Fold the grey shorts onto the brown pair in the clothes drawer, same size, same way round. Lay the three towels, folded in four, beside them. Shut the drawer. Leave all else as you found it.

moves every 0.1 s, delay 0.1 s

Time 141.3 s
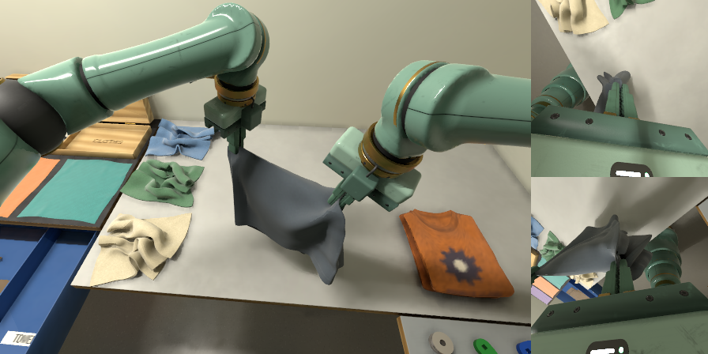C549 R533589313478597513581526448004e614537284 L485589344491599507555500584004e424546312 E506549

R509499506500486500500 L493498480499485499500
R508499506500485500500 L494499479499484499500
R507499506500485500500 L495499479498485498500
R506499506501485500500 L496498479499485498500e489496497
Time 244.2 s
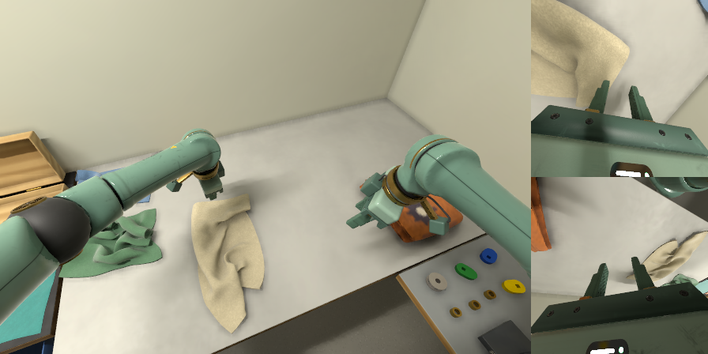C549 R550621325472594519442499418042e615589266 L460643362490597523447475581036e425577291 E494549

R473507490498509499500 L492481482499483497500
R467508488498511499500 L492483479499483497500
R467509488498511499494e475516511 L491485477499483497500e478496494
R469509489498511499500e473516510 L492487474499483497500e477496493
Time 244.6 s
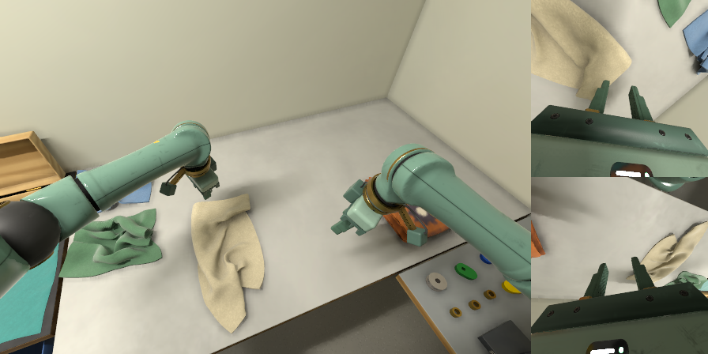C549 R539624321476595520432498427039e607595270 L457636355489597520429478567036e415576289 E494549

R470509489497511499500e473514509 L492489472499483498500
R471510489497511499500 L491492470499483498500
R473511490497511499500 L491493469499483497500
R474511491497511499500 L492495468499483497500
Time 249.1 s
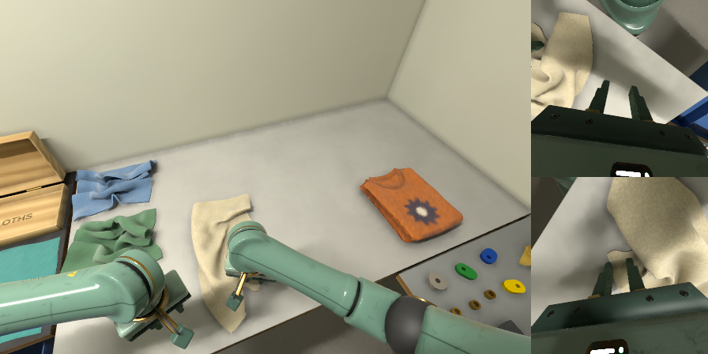C549 R494665306500600507401499514019e559611269 L453644282496600505423500436036e386583259 E494549

hold
R501501500500500500494
hold
hold
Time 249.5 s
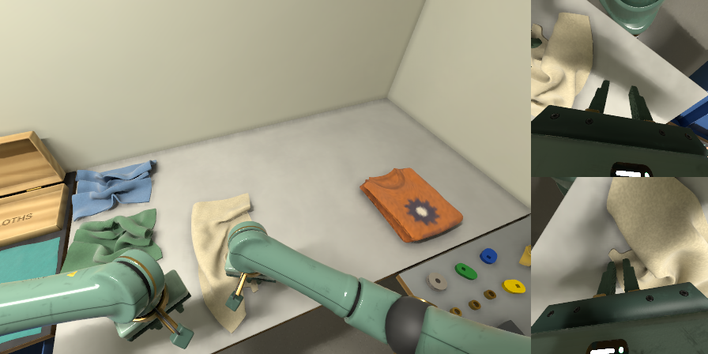C549 R494665306500600507401499514013e559611269 L453644282496600505423500436036e386583259 E494549

R501501500500500499495
hold
hold
hold
R501502499500500500495
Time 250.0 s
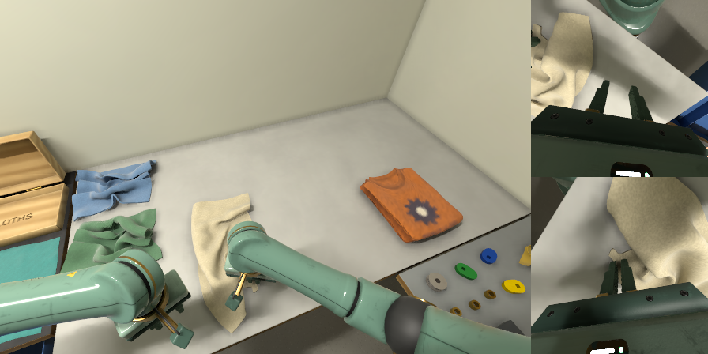C549 R494665306501600507401500514008e558611269 L453644282496600505423500436036e386583259 E494549

hold
hold
hold
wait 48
R507501500500497500500
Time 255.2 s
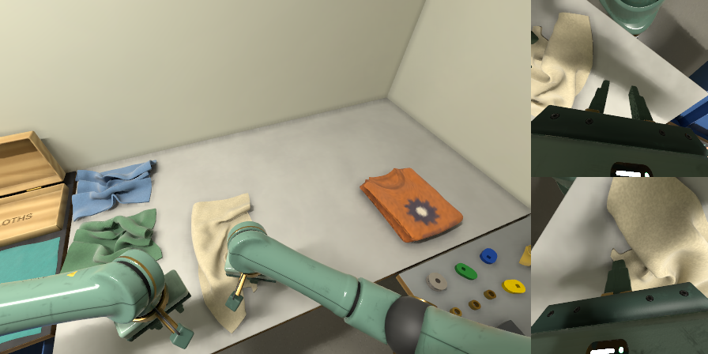C549 R494665306501600507401500514000e559611269 L453644282496600505423500436036e386583259 E494549

R513501500500494500500
R516502500499493500500
R516502500499493499500
R516501500500493499500
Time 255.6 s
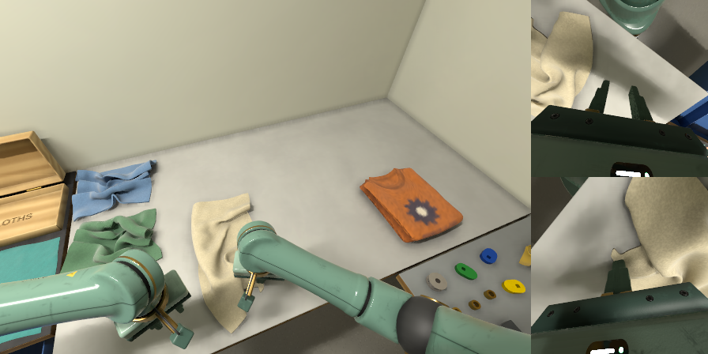C549 R500665306500600507400500504000e564611269 L453644282496600505423500436036e386583259 E494549

R516501500500493500500
R517501500500493500500
R517501501500493500500
R516501501500493499500
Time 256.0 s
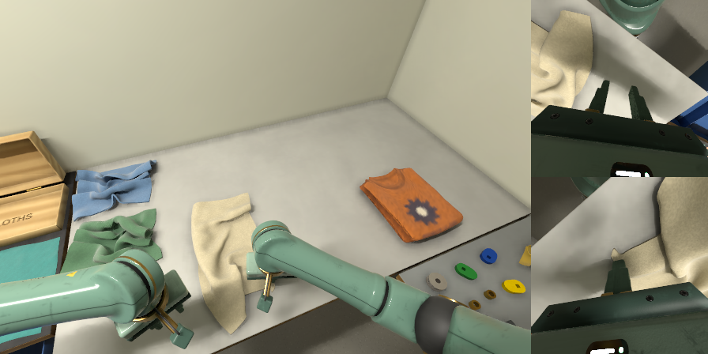C549 R506665306499600507400499494000e571610269 L453644282496600505423500436036e386583259 E494549

R516501500500493499500
R516501500500493500500
R515500500500494500500
R509495500500496499500
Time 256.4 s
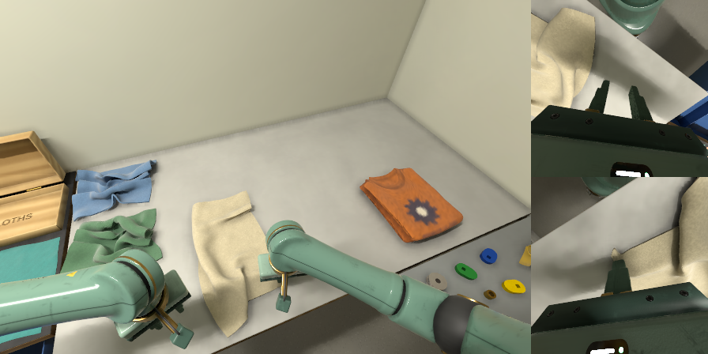C549 R513665307498600507401499484000e578609269 L453644282496600505423500436036e386583259 E494549

R502490500500498499540
R498486501500500500540
R497486500500500500530
R498491500
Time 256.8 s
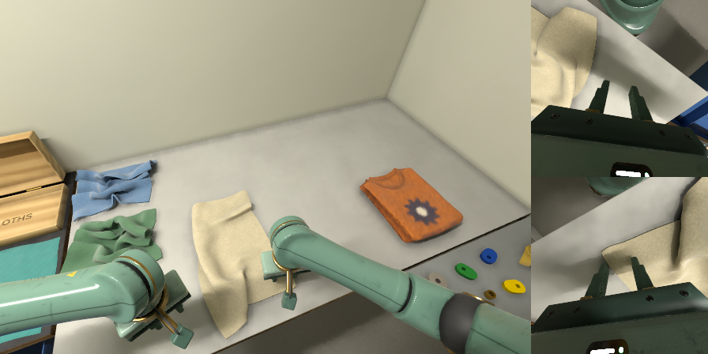C549 R513660307498600507402500482045e578609270 L453644281496600505423500436036e386583259 E494549

hold
hold
R500500499
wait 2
R500500498500498500500 L517502500500499500500
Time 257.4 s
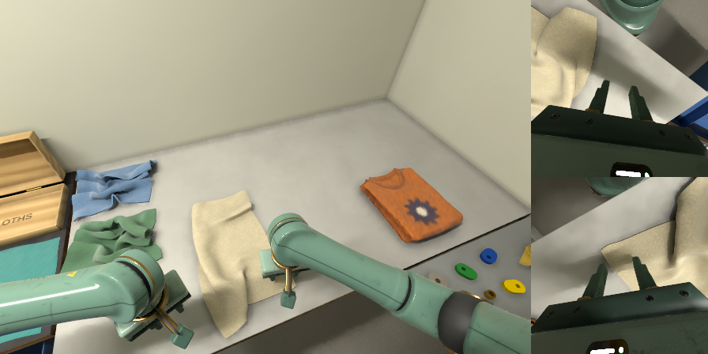C549 R512659307499600507402500482045e578608270 L453644282496600505423500436036e386583259 E494549

R501501497500496500500 L533503500500498500510
R502501497500496500500 L538505501500497500500
R502501497500496500500 L534506501500497500500
R500501497500495500500 L530508500500498500500
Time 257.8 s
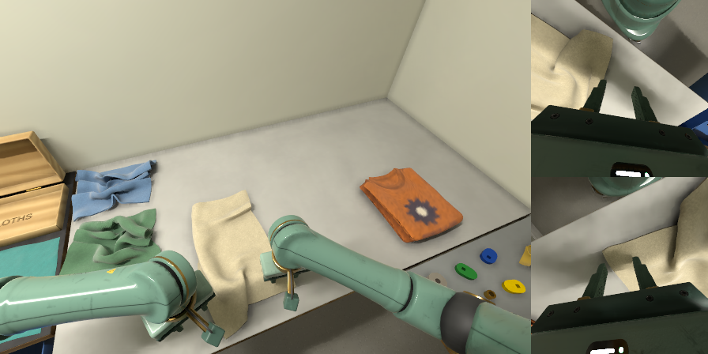C549 R513659305498600507403500476045e579608270 L468647282495600505426500433046e398590266 E494549

R500501497500495500500 L526509501501498500500
R501500497500496500500 L522511501500498500500
R501500497500495500500 L519512500500498500500
R501501497500495500500 L515514500500498500500
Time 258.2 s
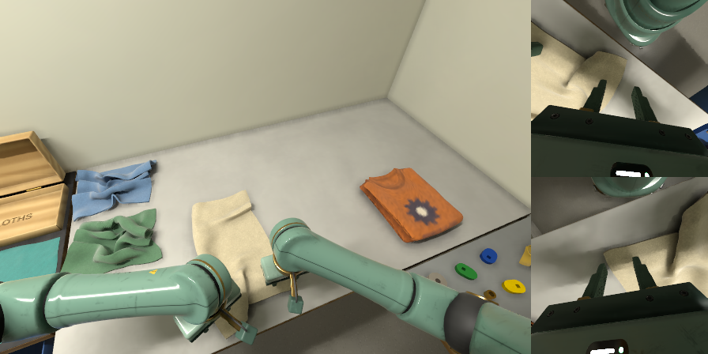C549 R513660304498600507405500468045e580608270 L478652282495600505428499431046e409594269 E494549

R501501497500496500500 L511514501501498499500
L506509500
R500500499500499500500 L502503500500499500500
hold
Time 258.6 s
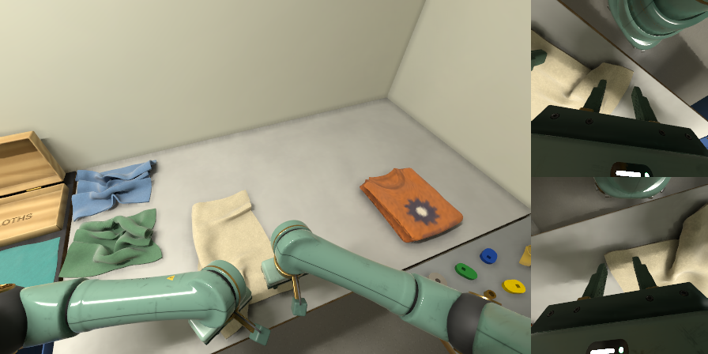C549 R513660304497600507406500466045e581608270 L480655283495600505429500429046e412597269 E494549

hold
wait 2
L499500499
L498500499
hold
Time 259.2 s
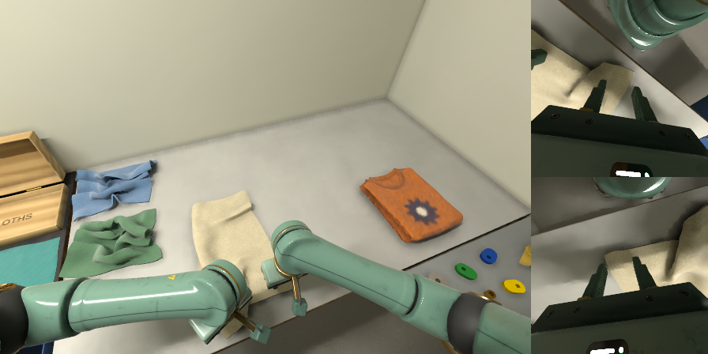C549 R513660303497600507406500466045e581608270 L480655283495600505429500429046e411597268 E494549

hold
hold
R500503500 L504504499502502498500
R500506500 L507508498503504496500
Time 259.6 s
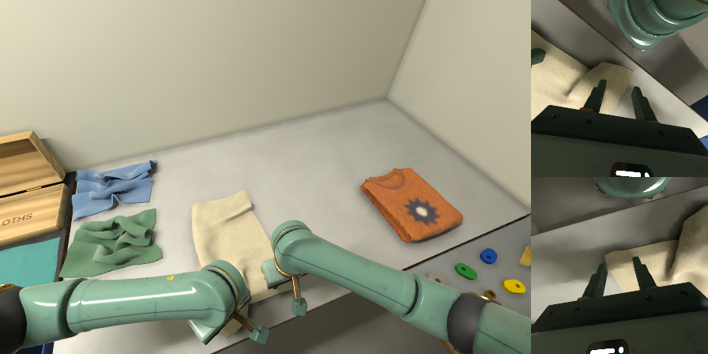C549 R513661304497600507406500466045e580608270 L480656282496600506429501430046e411597268 E494549

R500508499 L506510498504504496500
R499507499 L505511498504504496500
R499507500 L503512498504504496500
R500507500 L502512499503503496500
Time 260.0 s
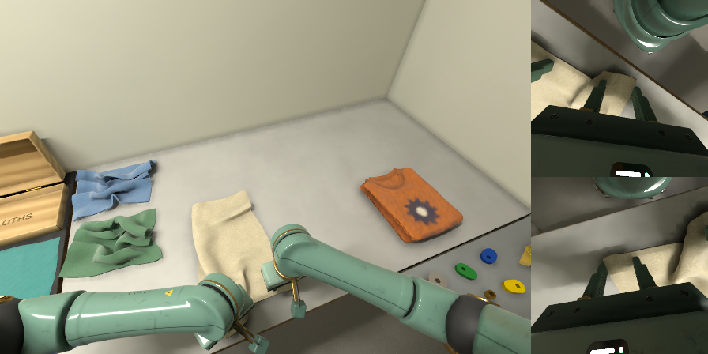C549 R513664304497600507406500466045e580608269 L482661282502599511425509435046e410599264 E494549

R500504499 L501508500502502497500
L500503500501501499500
hold
hold
L500500499
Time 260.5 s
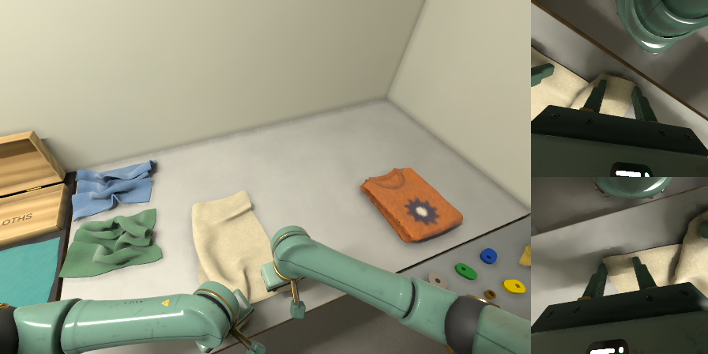C549 R513665304497600507406500466045e580609269 L483663282505599513424512437046e409600263 E494549

L500501499
hold
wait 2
L496500500499502501500
L491500500499504502500
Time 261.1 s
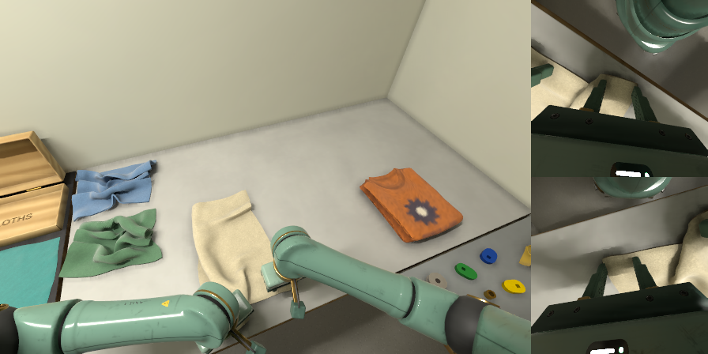C549 R513665304497600507406500466045e580609269 L483663282505599513423512437046e409600263 E494549

L489501499499505502500
L489501499499506502500
L489501499498506502500
L489501499498505503500
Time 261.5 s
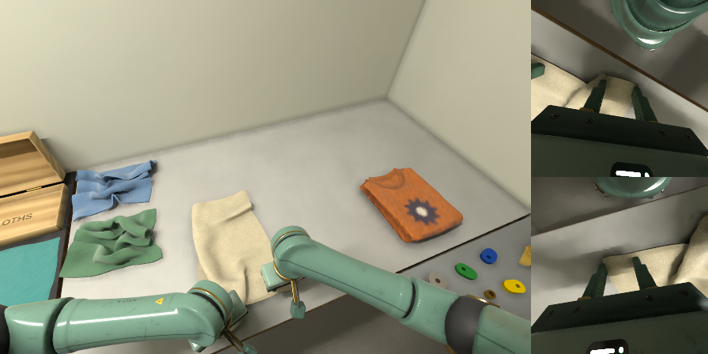C549 R513665304497600507406500466045e580609269 L478664281503599511418508443046e406598263 E494549

L489500500499505503500
L489500499499505502500
L489501499498505502500
L490501499498506502500
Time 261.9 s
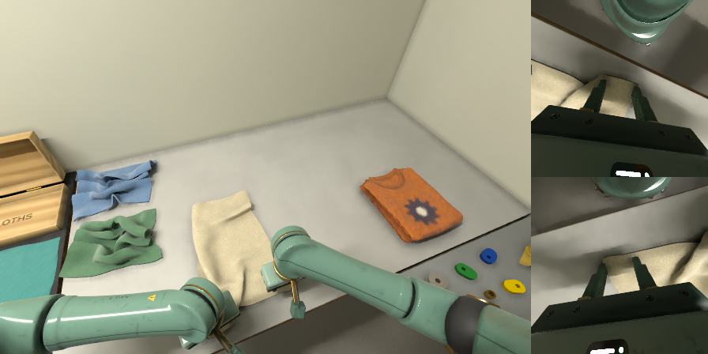C549 R513665303497600507406500466045e580609269 L473664281500600508414504449046e403596263 E494549

L490501500499506503500
L490501499499505503500
L493501499
hold
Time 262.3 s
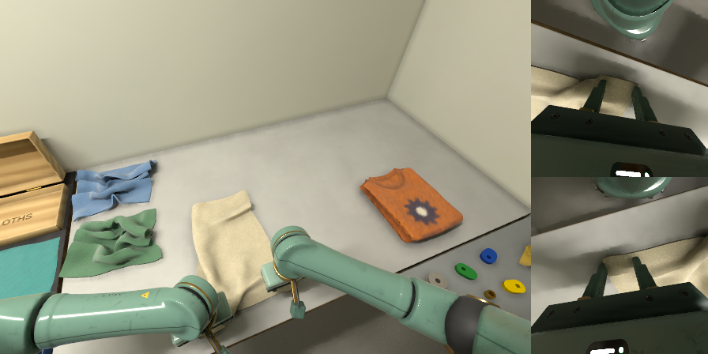C549 R513665303497600507406500466045e580609269 L469664281497600507410500456046e401594263 E494549

hold
hold
R499501499500500500495 L501500500500500500495
R498501499500500500490 L502500501500500500490
R498501499 L503500501
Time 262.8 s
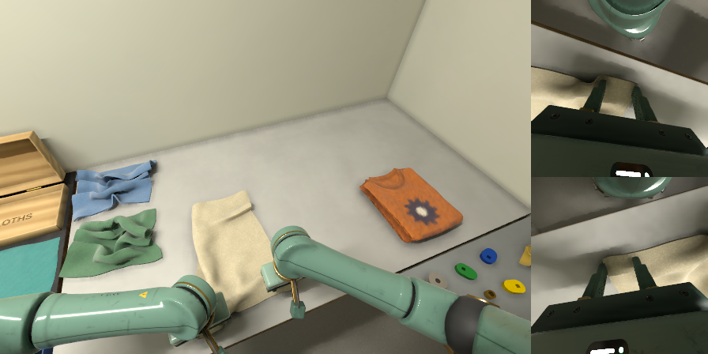C549 R512665303497600507406499466035e580609269 L469664281497600506410500456036e402594263 E494549

R498501499500500499494 L503500501500500500494
R498501499 L502500502
R498501498500500500494 L502500502500500500494
R497501498 L502500501
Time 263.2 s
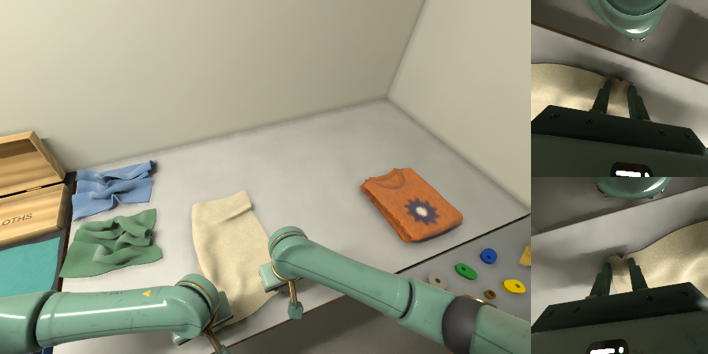C549 R512665303498600507406500466023e579609269 L470664282497600506410500456023e403595264 E494549

R497501498500500500495 L502500501500500500495
L502500501
R498501499500500500495 L502500501500500500494
R497502499 L502500501
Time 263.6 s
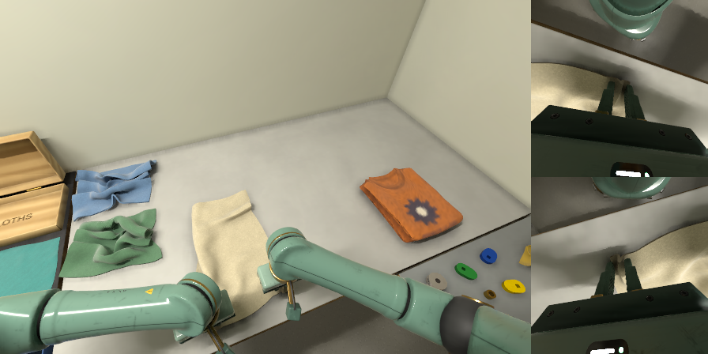C549 R511665303497600507406500466013e578609269 L471664282497600506410500456013e404595265 E494549

R497501499500500500495 L503500501500500500496
R498501498 L503500501
R499502499 L502500501
R499501499
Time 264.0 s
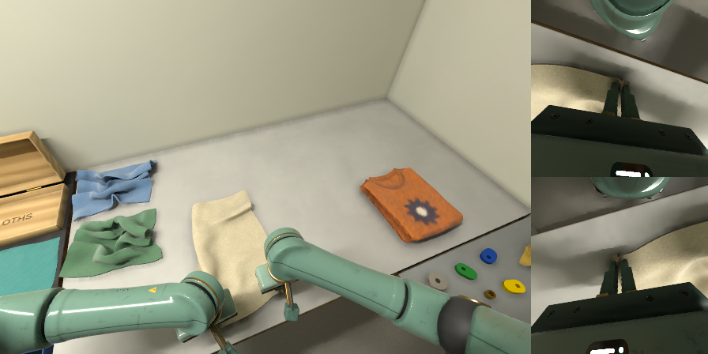C549 R510665302497600507406500466007e577609269 L472664282497600506410500456008e405595265 E494549

R499501499
hold
R500501499499500500495 L500500500500500500495
hold
R500501499500500500500
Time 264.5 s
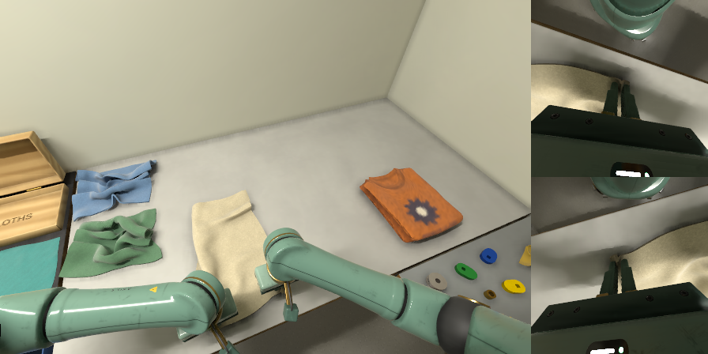C549 R510665302497600506406500466004e577609269 L472664283497600506410500456004e405595265 E494549

hold
hold
hold
R499492502 L498491504500501500500
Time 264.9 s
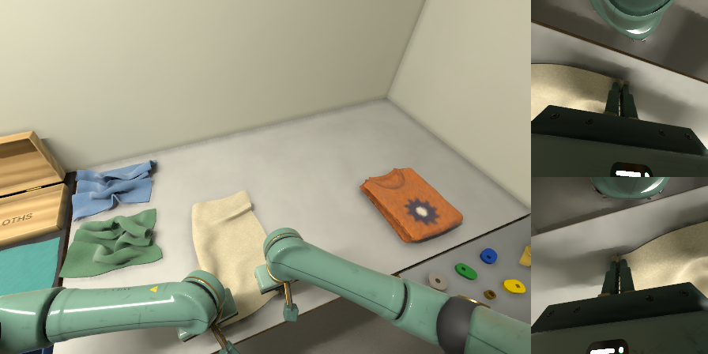C549 R510665302497600507406500466004e577609269 L472664283497600506410500456004e405595265 E494549

R498483504 L496482508
R497476506 L495477510500501500500
R497474505 L495476508500502500500
R498474504500500500500 L495474508
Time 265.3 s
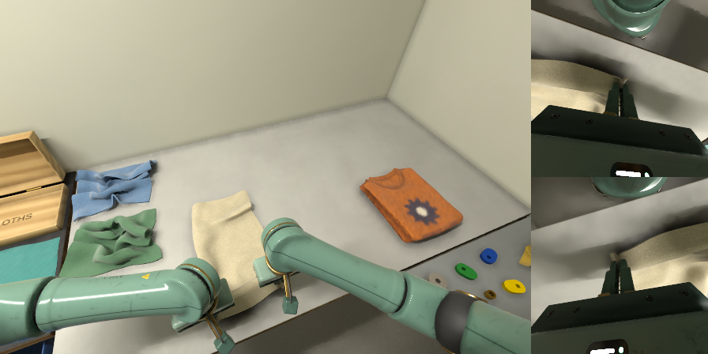C549 R509656304497600507406500466004e576608271 L470655286497600506409500458004e402591268 E494549

R498472505 L496472508500501500500
R498470505e498493515 L497471507500501500500
R499468504500500500500 L496469507
R499468503 L496468506500501501500
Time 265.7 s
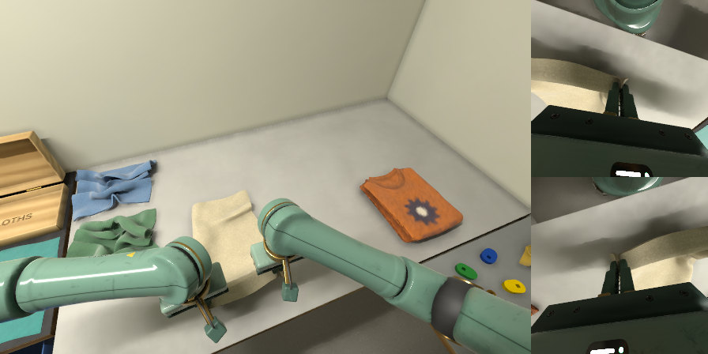C549 R508642306497600507406500465004e575605277 L468642289497600507409500459004e399584272 E494549

R499466503e502481526 L497467506500502501500
R499464503500500500500e506469537 L497464505
R499463503e508461542 L497463505500501500500
R499460503 L498461505500502500500
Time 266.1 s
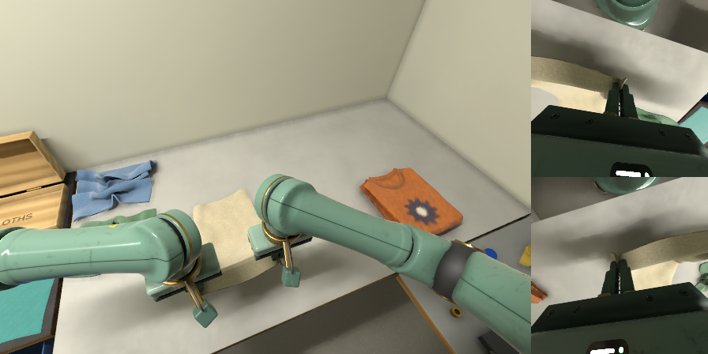C549 R507625308497600508406500465004e577594291 L467625292497600508408500461004e397575278 E494549

R500459502 L498460504
R500458502 L498459503
R499455502e499459526 L498456503500501501500
R500454501e498458523 L498455503500502501500
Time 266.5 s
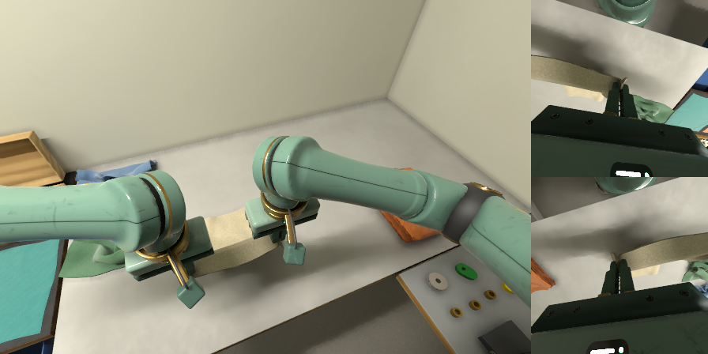C549 R507609309497600508406500465004e578577304 L466609293497600508407500463004e396560285 E494549

R500452501500500500500 L499453502
R500451501 L499452501499501500500
R500449500500501500500 L499450501499502500500e500459504
R500448500 L499449501e499453500
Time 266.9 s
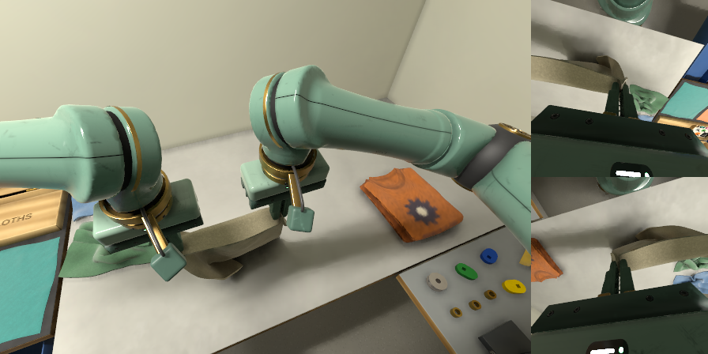C549 R507588309497600508406500466004e577555312 L466587294497600508406500465004e396542288 E494549

R500450500 L499451500500501501500e499445496
R500468500e500466503 L500469500e500463495
R500489500e501485501 L500489499
R500499501
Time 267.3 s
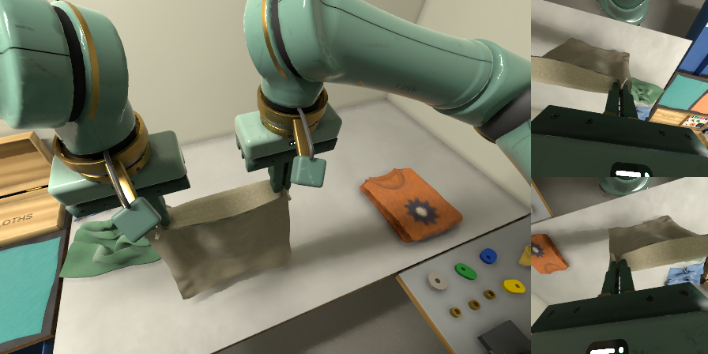C549 R507574309497600508406500466004e577541314 L466574294497600508406500465004e396526287 E494549

hold
hold
hold
hold
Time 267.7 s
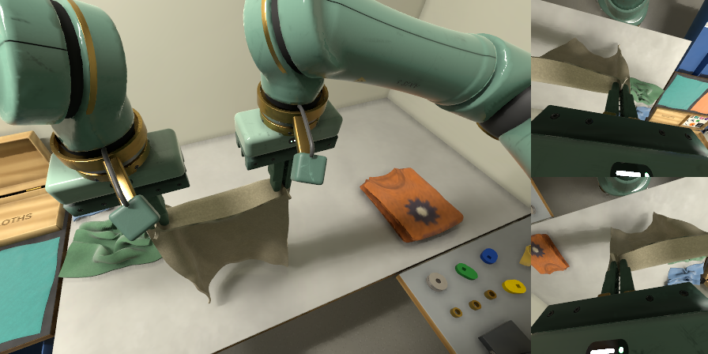C549 R507574309497600508406500466004e577541314 L466574294497600508406500465004e396526287 E494549

hold
hold
hold
hold
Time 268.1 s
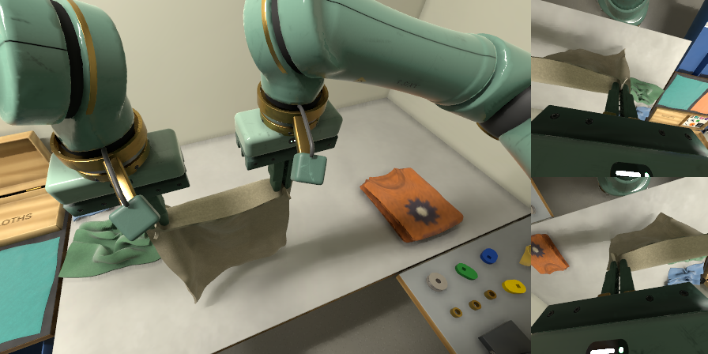C549 R507574309497600508406500466004e577541314 L466574294497600508406500465004e396526287 E494549

hold
hold
hold
hold
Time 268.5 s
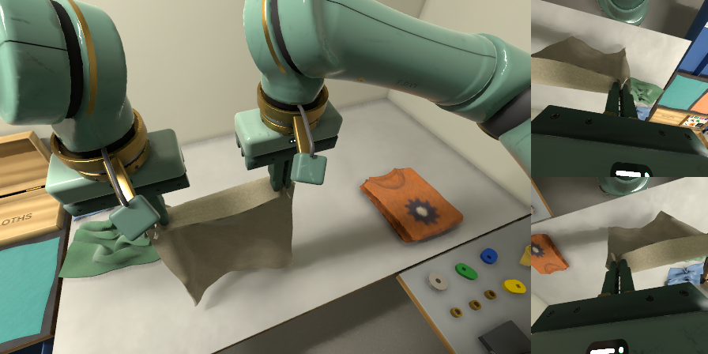C549 R507574309497600508406500466004e577541314 L466574294497600508406500465004e396526287 E494549

hold
hold
hold
hold
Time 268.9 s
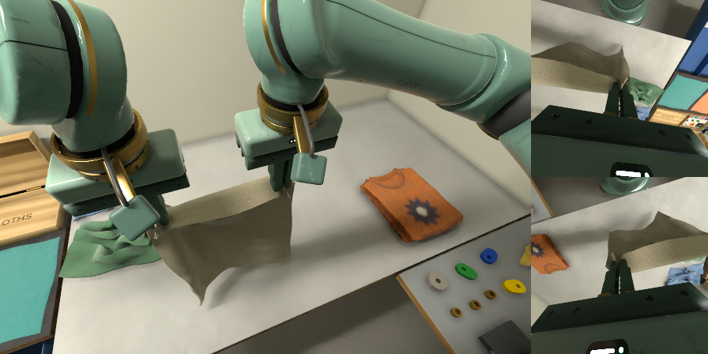C549 R507574309497600508406500466004e577541314 L466574294497600508406500465004e396526287 E494549

R502509497 L501510497
R503518494 L502519494
R502521495 L502521494500501500500
R501520497 L501520497
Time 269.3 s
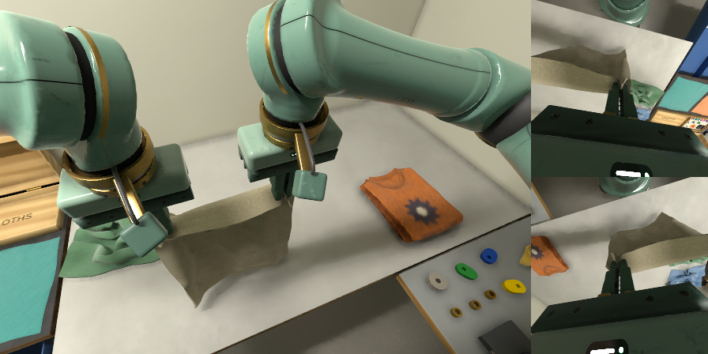C549 R507581307497600508406500466004e578546313 L467581293497600508406500466004e396530288 E494549

R500519501e500520497 L499519500
R499517504e499521497 L498518503
R496518510 L496519510
R494519517 L493520517e496524497
